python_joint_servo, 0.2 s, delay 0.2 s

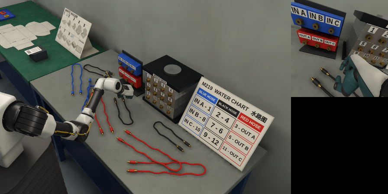R joints 36 5 80 -5 -74 46, 646 -281 929, 23 27 -93, 76 -64 0, 9, tips 17 29 106, 18 64 108, 6 43 74, -10 40 66, -22 39 60. Torso joints 363. Base. Camera -550 -858 2010, 72 27 -64, 35 -94 1
arm.servo_j([0.630, 0.081, 1.400, -0.096, -1.293, 0.794])
arm.gripper.move(0.009)
arm.move_thumb(0.017, 0.029, 0.106)
arm.move_index(0.018, 0.064, 0.108)
arm.move_middle(0.006, 0.043, 0.074)
arm.move_ring(-0.010, 0.040, 0.066)
arm.move_little(-0.022, 0.039, 0.060)
torso.move(0.363)
base.move(0.000, 0.000, 0.000)

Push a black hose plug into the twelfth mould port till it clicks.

arm.servo_j([0.670, -0.003, 1.251, -0.310, -1.222, 1.025])
arm.move_thumb(0.017, 0.029, 0.107)
arm.move_index(0.017, 0.064, 0.108)
arm.move_middle(0.007, 0.044, 0.073)
arm.move_little(-0.021, 0.039, 0.059)
